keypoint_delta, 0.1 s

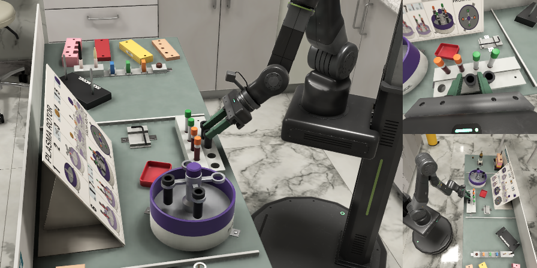R 54 845 1271, -73 67 -10, -13 0 99, 35. Base. Camera 932, 2 56 83, 100 -4 0

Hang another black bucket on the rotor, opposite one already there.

R499503500500500501500500501 B500500500
